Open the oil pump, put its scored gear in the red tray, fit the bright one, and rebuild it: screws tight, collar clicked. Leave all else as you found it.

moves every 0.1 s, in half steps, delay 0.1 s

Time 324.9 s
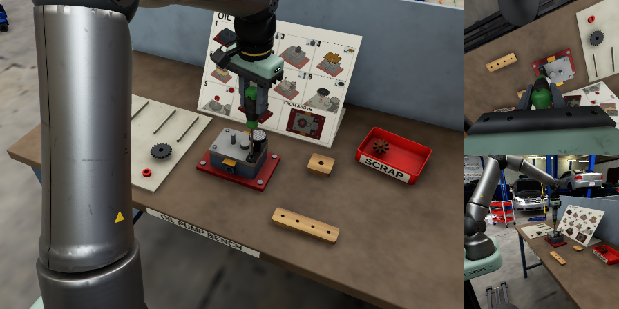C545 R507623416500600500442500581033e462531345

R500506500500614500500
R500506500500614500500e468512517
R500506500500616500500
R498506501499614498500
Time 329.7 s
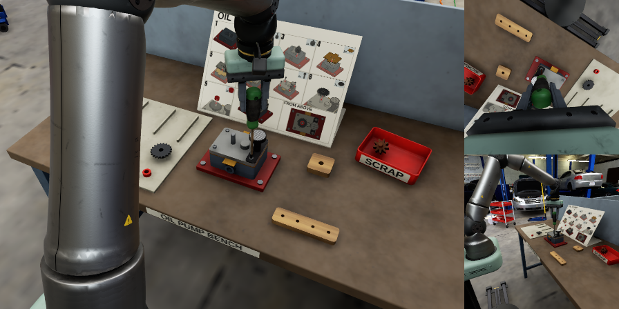C545 R507624415500600500400500508033e466530343

R500504500500616500500
R500506500499614498500
R500506500500614500500e470510516
R501506502500616500500
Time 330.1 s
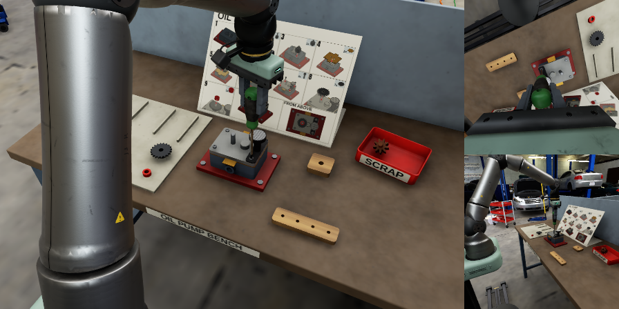C545 R507624415500600500433500574033e463531344

R499504503499616498500
R500506500499614498500
R500506500500614500500
R500506500500616500500
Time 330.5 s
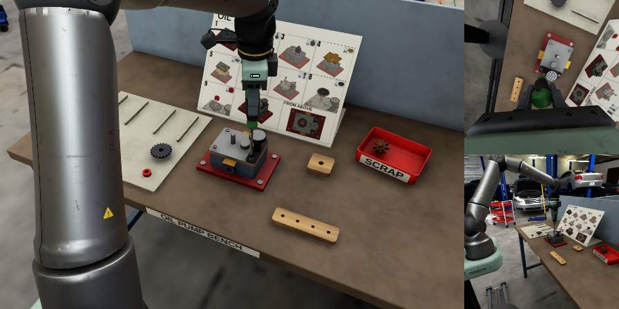C545 R507624416500600500512500599033e457533348

R501506502499614498500
R500506500499614498500e464518523
R500504500500608500500
R498496501499568498500
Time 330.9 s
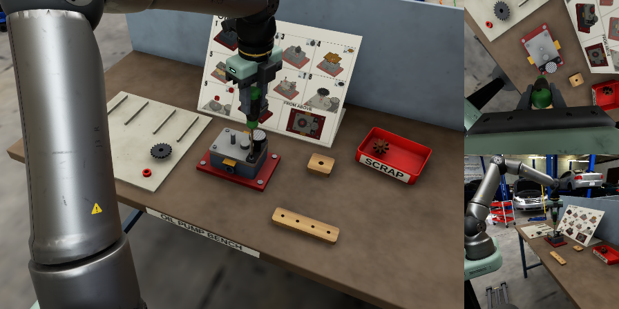C545 R507624416500600500583500556033e451536351

R498488501499516498500
R500488500500458500500
R502496499500412500500
R502500499500392500500
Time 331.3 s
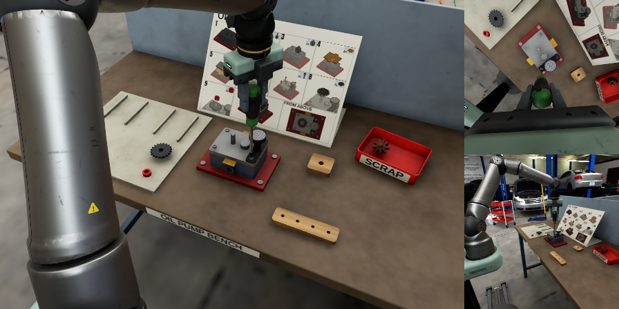C545 R507622416500600500580500560033e449536351

R500498500500388500500
R500498500500388500500e525490486
R500500500500388500500
R500500500498388501500
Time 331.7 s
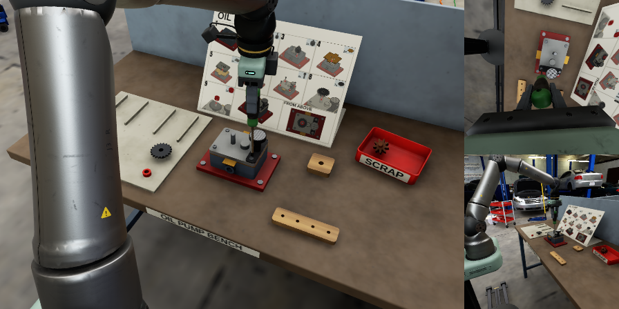C545 R507622416501600500507500600033e456533347

R502498499498388501500
R500500500500388500500
R499500498500388500500
R500500500500388500500
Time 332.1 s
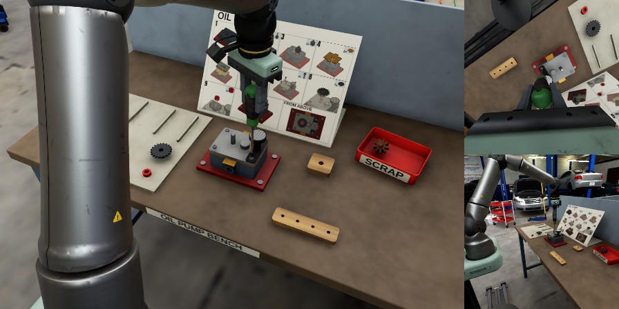C545 R507622416500600500422500563033e463531344

R500500500500388500500e517496493
R500500500500388500500
R500500500500388500500
R502500499500388500500
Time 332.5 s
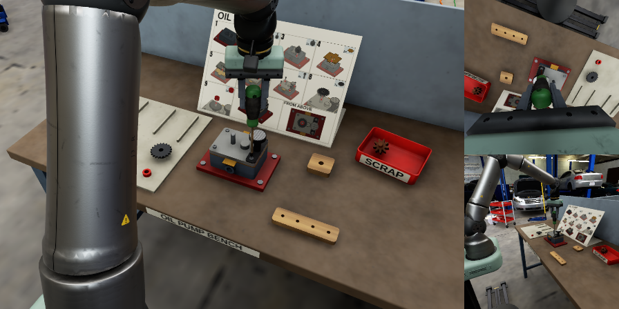C545 R507622416500600500400500493033e466530342

R500500500500388500500
R500500500500388500500
R501500502500388500500
R501500502500388500500
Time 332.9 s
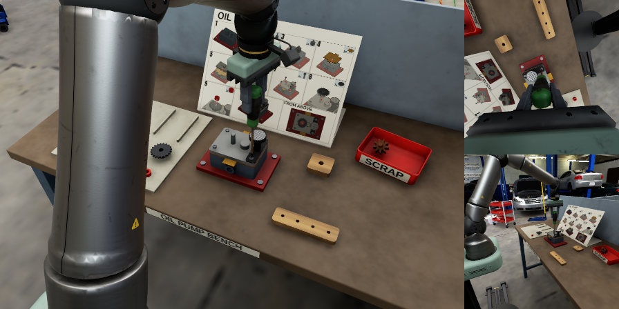C545 R507622416500600500440500420033e471530340

R500500500500388500500
R500500500500388500500e510500494
R500500500500396500500
R498506501500436500500
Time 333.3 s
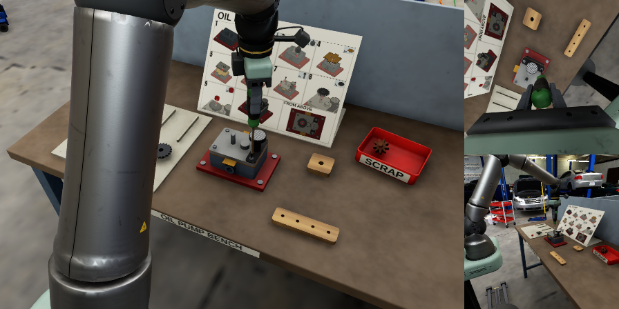C545 R508623416500600500521500402033e474530339

R500512500502478499500
R500510500
hold
hold
